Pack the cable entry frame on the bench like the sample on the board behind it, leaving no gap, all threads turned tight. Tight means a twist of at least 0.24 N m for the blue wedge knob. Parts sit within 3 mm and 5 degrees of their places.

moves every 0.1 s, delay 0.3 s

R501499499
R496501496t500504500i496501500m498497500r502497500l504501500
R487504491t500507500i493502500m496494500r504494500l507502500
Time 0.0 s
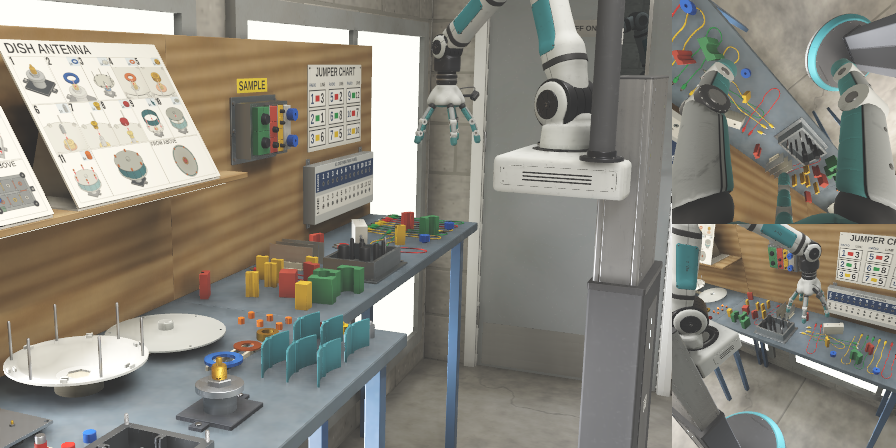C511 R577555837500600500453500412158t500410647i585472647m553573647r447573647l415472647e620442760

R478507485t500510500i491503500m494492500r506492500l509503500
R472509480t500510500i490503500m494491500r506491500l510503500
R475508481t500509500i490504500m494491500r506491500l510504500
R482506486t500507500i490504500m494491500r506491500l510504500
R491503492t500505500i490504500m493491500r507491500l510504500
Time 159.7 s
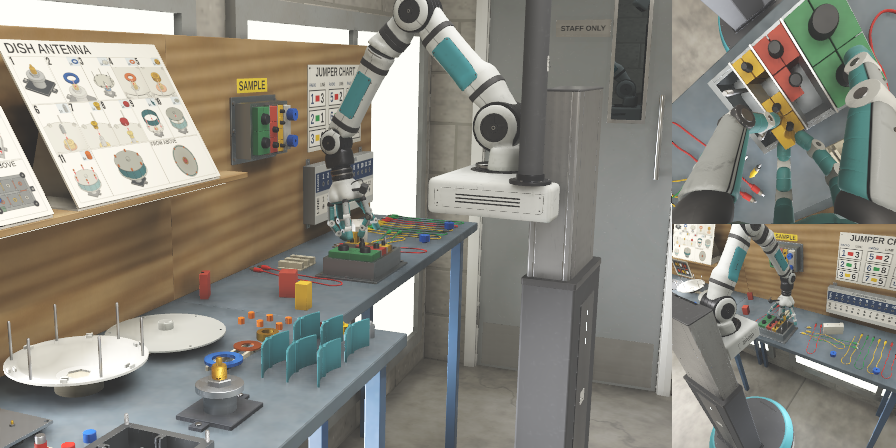C511 R511616797518597487410522538028t500478646i597468641m513518646r487518647l403468640e550472775

R501500501t500500501m500499500r500499500
Rt500499500m500501500r500501500
Rm500501500r500501500
Rt500499499m500502500r500502500
R501498500t500498500m501502500r499502500
R501491500t500498500m501502500r499502500
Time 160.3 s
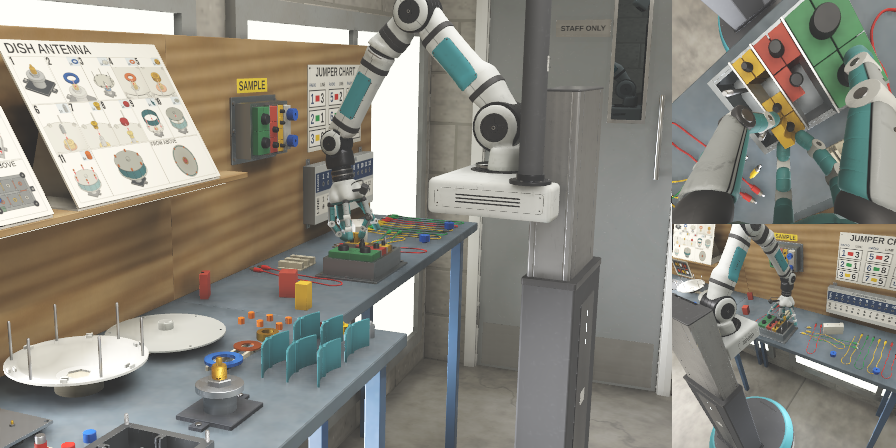C511 R511617797518597487410522538029t500478647i597468641m513518647r486518647l403468640e550472775

R500483498i504499498m501501500l496499498
R499483492t500496500i509497494m502503500r498503500l491497494
R497487483500500501500i511497492m502502500l490497493
R493493470501500501500i510497492m502502500l490497492
R489498459501499502500i508498494l492498494
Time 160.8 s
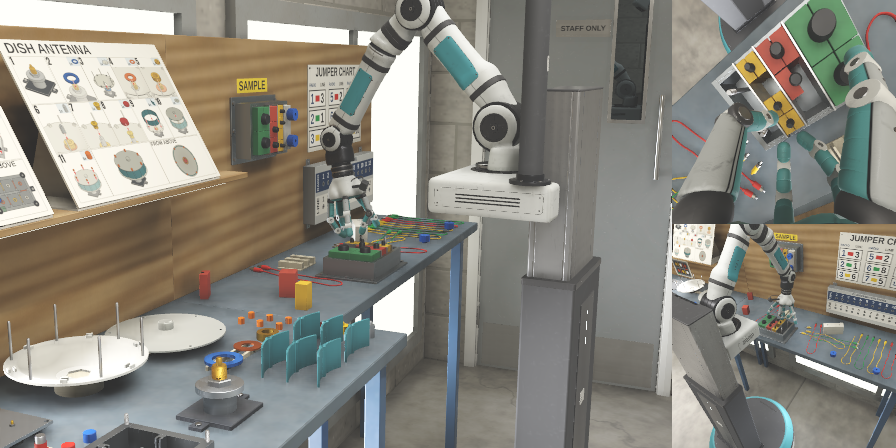C511 R511613797518597487410522538034t500475646i598468640m514521647r485520647l402468640e552470774

R486501452501499502500i505498496
R486501450501500503500l497499497
R486501450501500503500i501500499
R487500450502499503500
R487500450502499504500i501500499
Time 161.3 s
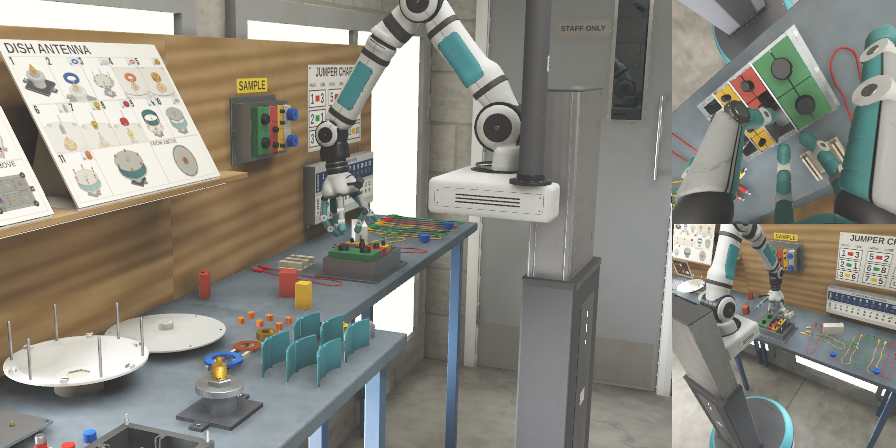C511 R506610779516598489409519538040t500472646i612464630m516523647r483523647l388464630e552466764

R487501450501499504500i502499498
R487501450501499504500
R486500450501499504500
R487500450501499503500i501500499
R487500450502499503500
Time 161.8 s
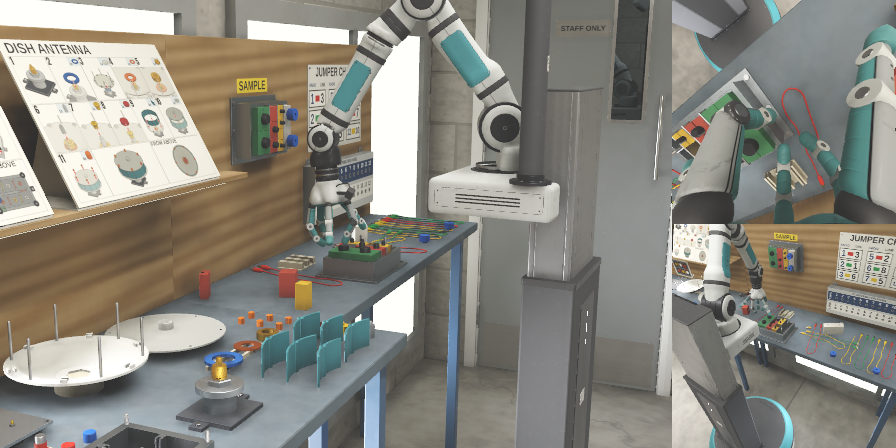C511 R498611751510599493408512537040t500472646i611464631m516523647r483523647l388464629e550466750

R486501450502500503500
R486500449501500504500
R487500450501499503500i502499498
R487500452501499503500
R489501459
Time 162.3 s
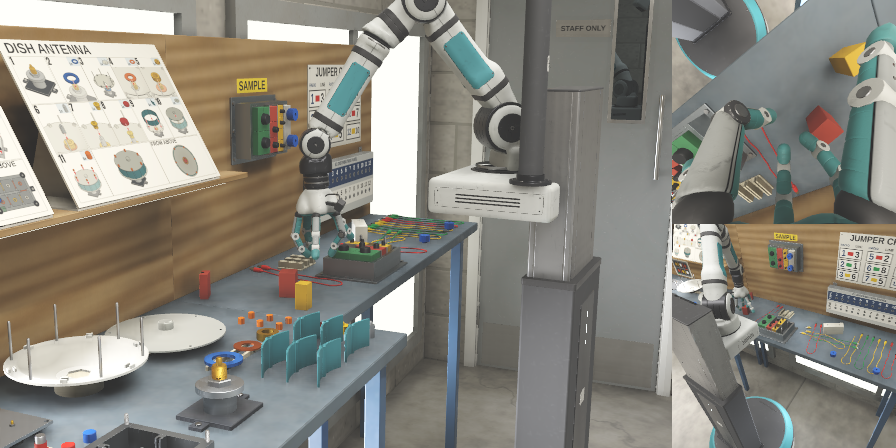C511 R489612723505600498407505536040t500472646i611464631m516523647r483523647l388464629e548468736

R491501467i501500499
R495505480500500501500
R499509490
R500509497
R501507500
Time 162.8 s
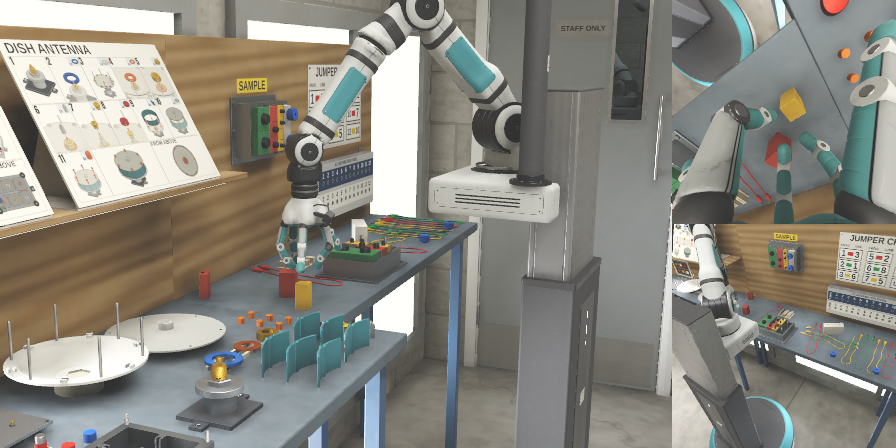C511 R482613699501600500406501535040t500472646i613463629m516523647r483523647l388464629e544473724

hold
R501500500
hold
hold
R501503501
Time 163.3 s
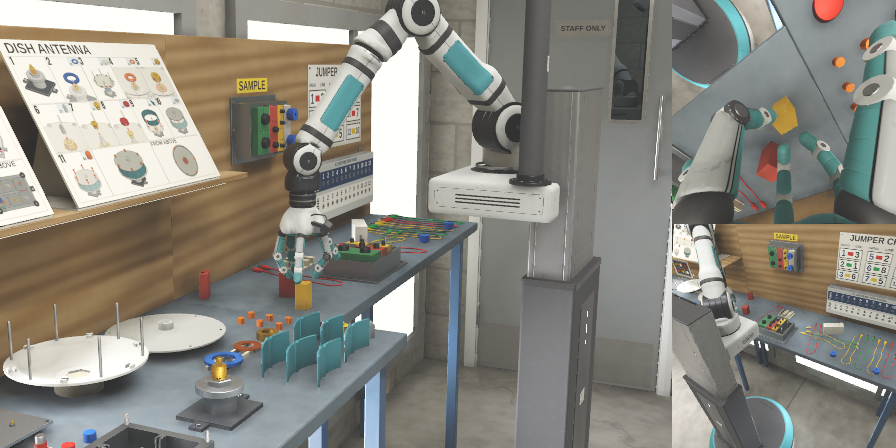C511 R482617696500600500406500535040t500472646i613464629m516523647r483523647l388464629e542476721

R501508500499501500500
R501511500
R501511501t500501500m499498500r501498500
R501507501t500504500m497496500r503496500
R501504500m497496500
Rt500504501m497496500r504495500
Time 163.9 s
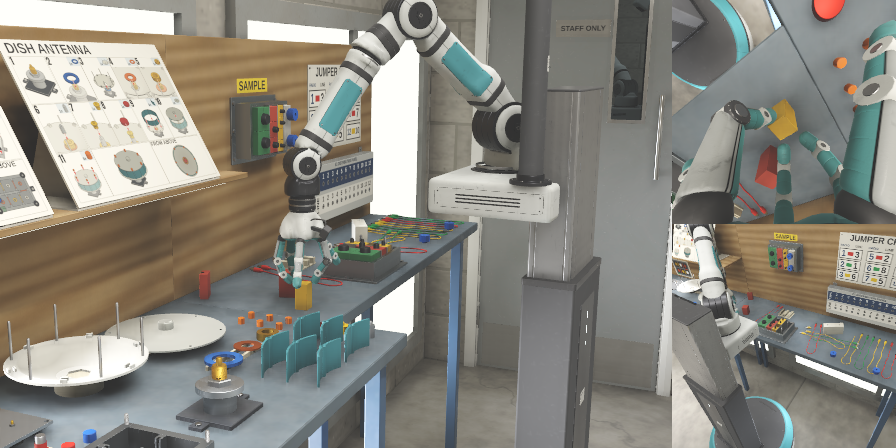C511 R481620696500600500407501536040t500472646i613464629m516523647r483523647l388464629e540478721

Rt500504501m497496500
Rt500501499m499499499r501499499
Rt500504497i497501503m498497498r502497498l502501502
Ri494502505l504501504
R501497501t500506498m498496498r502496498l505502504
